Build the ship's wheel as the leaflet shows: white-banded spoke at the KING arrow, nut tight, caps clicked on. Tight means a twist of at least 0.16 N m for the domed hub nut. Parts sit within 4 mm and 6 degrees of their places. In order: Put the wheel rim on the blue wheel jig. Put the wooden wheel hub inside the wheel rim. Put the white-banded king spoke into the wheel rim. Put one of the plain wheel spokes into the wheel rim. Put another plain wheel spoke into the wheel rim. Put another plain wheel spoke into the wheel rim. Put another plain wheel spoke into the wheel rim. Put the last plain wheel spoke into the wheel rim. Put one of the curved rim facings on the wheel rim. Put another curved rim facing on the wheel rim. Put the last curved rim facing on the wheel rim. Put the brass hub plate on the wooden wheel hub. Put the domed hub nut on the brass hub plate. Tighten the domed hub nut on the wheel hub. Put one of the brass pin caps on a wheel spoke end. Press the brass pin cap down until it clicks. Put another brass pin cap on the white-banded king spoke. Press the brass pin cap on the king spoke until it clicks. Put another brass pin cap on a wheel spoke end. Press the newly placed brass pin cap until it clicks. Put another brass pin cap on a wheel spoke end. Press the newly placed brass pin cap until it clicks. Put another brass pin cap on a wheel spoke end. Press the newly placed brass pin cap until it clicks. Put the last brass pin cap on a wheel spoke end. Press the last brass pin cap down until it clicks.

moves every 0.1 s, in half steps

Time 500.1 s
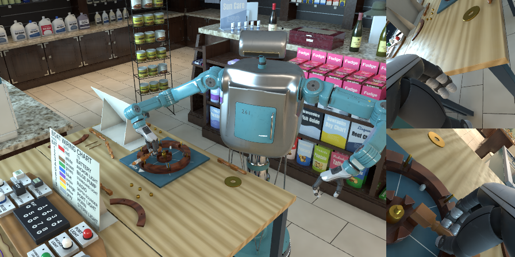C528 R442726617500600500570500429012t516534624i522561625m504561625e462684690 L626719518499600499599501483049t516485624i522422625m504421625e691658566

R498508501493502504500
R501510502493502504500
R500510500495502504500
R500508500
R500508500
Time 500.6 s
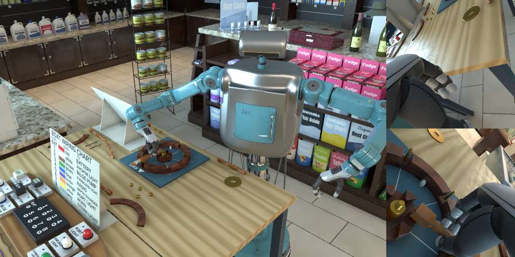C528 R442729617497600495569498428012t516534624i522561625m504561625e464686692 L626719518499600499599501483049t516485624i522422625m504421625e691658566

R500510500
R500510500
hold
hold
hold
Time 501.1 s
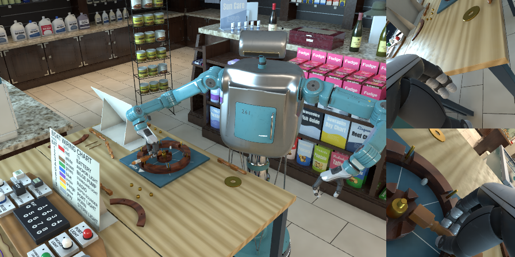C528 R442730617497600495569498428012t516534624i522561625m504561625e464687691 L626719518499600499599501483049t516485624i522422625m504421625e691658566

R498496499501502498500
R498490499503502495500
R498486499505500494500
R498488501505500496500
R500492500t502509497i499494498m501496498
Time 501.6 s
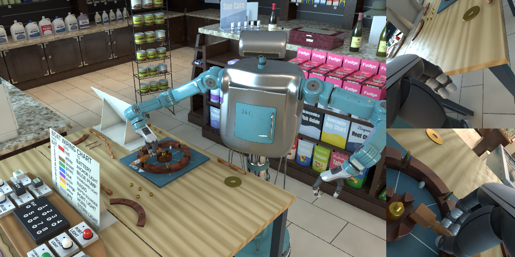C528 R442728617501600498568499427012t516534624i522561625m504561625e463685690 L626719518499600499599501483049t516485624i522422625m504421625e691658566

hold
hold
hold
R500502500500498500500
R502504499499494502500
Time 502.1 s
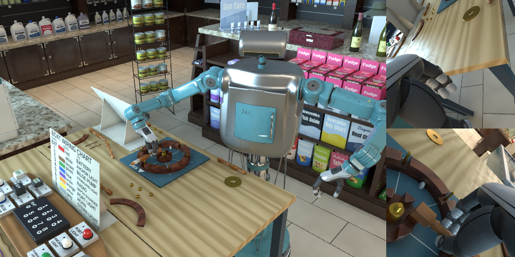C528 R442728617500600498569499428012t517534624i521561625m505561625e463685690 L626719518499600499599501483049t516485624i522422625m504421625e691658566

R502506499499492504500
R502508499
R500510500
R500510500
R500508500
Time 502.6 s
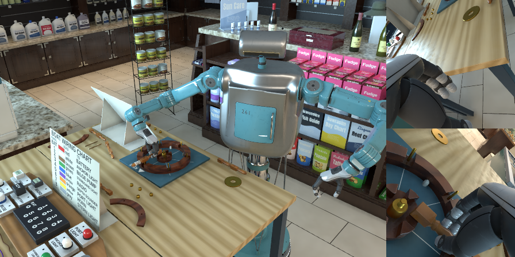C528 R442730617499600498571500430012t517534624i521561625m505561625e463686690 L626719518499600499599501483049t516485624i522422625m504421625e691658566

hold
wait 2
R500502500
R500506500499498502500
R500510500
R500510500
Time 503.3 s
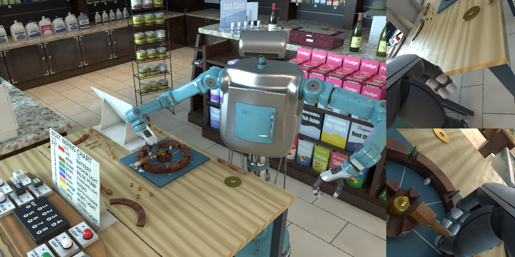C528 R442731617498600498572500430012t517534624i521561625m505561625e463687690 L626719518499600499599501483049t516485624i522422625m504421625e691658566

R501512502
R500510500
R500508500
hold
hold
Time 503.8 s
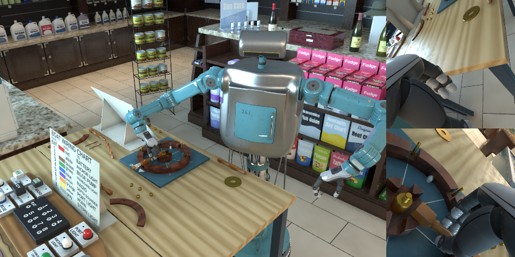C528 R442734617498600498572500430012t517534624i521561625m505561625e464687689 L626719518499600499599501483049t516485624i522422625m504421625e691658566

Rt500509497
hold
R500502500498500501500
R500504500
R500508500
R500510500
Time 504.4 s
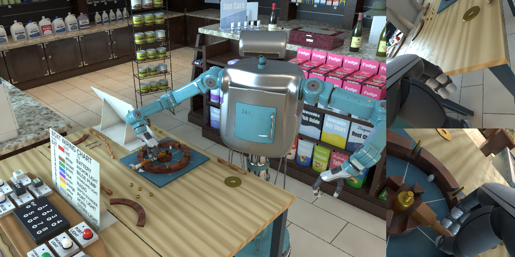C528 R442735617497600497572500430012t516534624i521561625m505561625e464688690 L626719518499600499599501483049t516485624i522422625m504421625e691658566

R500510500
R500510500
R500510500
R500510500
R500508500
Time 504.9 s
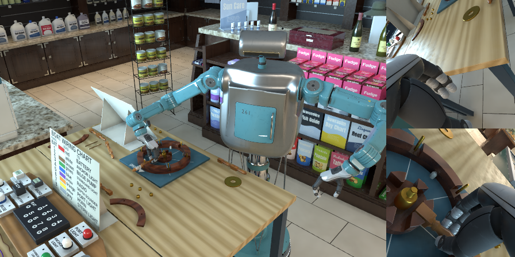C528 R442738617498600497572500430012t516534624i521561625m505561625e465689689 L626719518499600499599501483049t516485624i522422625m504421625e691658566

hold
R500502500
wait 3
Rt500505499i500497499m500499500
Rt499500500i500499500m500499500
Rt500499500i500501500m500501500
Rt500499500i500502500m500502500
Rt500498500i500503500m500503500
Rt500497500i500503500m500503500
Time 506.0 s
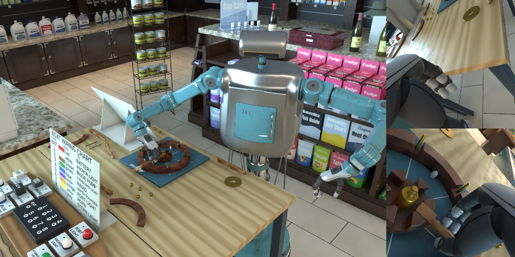C528 R442738617497600497572500430018t516531624i521563625m505563625e465689689 L626719518499600499599501483049t516485624i522422625m504421625e691658566

Rt500493500i500506500m500506500
R500498500t500493500
Rt499495500i500504500m499504500
hold
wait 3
R500498500
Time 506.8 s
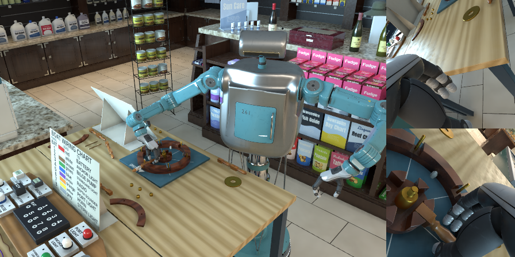C528 R442738617497600497572500430031t515524624i521569625m504569625e465689689 L626719518499600499599501483049t516485624i522422625m504421625e691658566

R501490502500506500500
R504478507500518500500
R507468510501528498500
R507464510501534498500
R505462511501538498500
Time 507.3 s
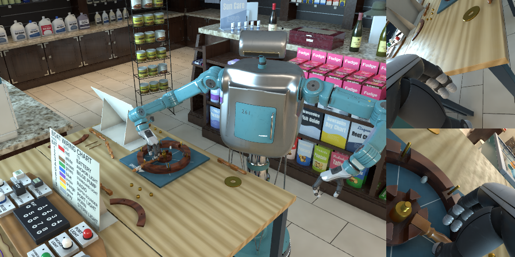C528 R443732619498600498558500419031t515524624i521569625m504569625e467688695 L626719518499600499599501483049t516485624i522422625m504421625e691658566

R508460512501538498500
R508460512501536498500
R508462512501536498500
R507466510501534498500
R505470509499528498500
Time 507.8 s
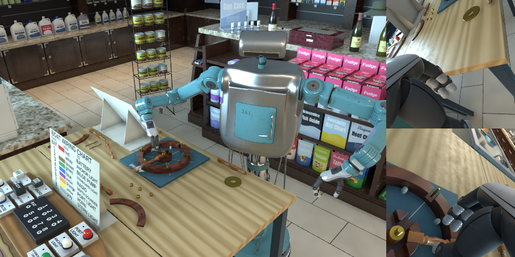C528 R445721622499600499528500404031t515524624i521569625m504570625e473689703 L626719518499600499599501483049t516485624i522422625m504421625e691658566

R504480505499520498500
hold
R501498502
hold
R500500500
B499500499
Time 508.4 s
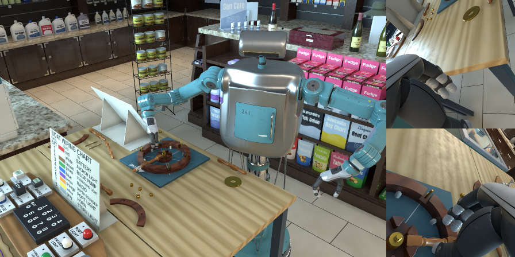C528 R446719623500600499519499402031t515524624i521569625m504569625e474689704 L626719518499600499599501483049t516485624i522422625m504421625e691658566

B493498494
B482495484
B468492473
B457489463
B448488455
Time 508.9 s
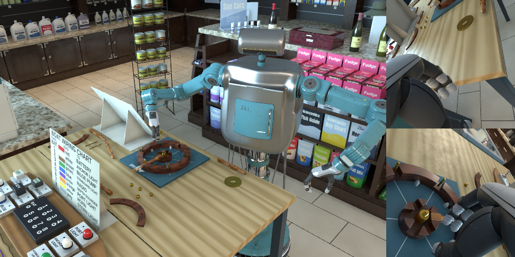C528 R447719646500600499512499401031t515524624i521569625m504570625e481689725 L618719528499600500597501475049t516485624i522422625m504421625e687658571

B443487450
B441486449
B442487450
B445488453
B453489458
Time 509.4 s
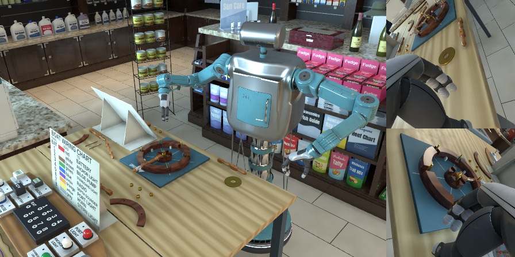C528 R457719704500600499493499400031t515524624i521569625m504570625e506689774 L603719555499600499590500457049t516485624i522422625m504421625e679658584

B463491467
B474494477
B487497489
hold
hold
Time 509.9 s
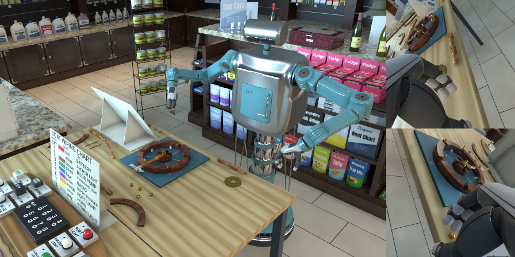C528 R465718725500600499485499401031t515524624i521569625m504570625e519689792 L599719566499600499587501451049t516485624i522422625m504421625e676658589

hold
hold
hold
hold
hold
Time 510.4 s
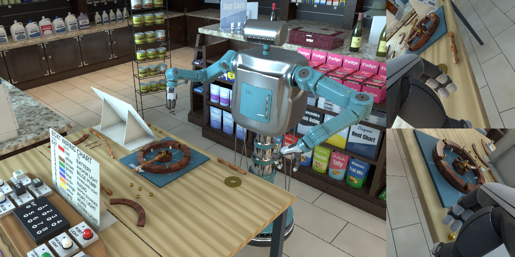C528 R464719725500600499485499401031t515524624i521569625m504570625e518689792 L599719565499600500587501451049t516485624i522422625m504421625e676658589

E490499
E466497
E433495
E402493
E380491
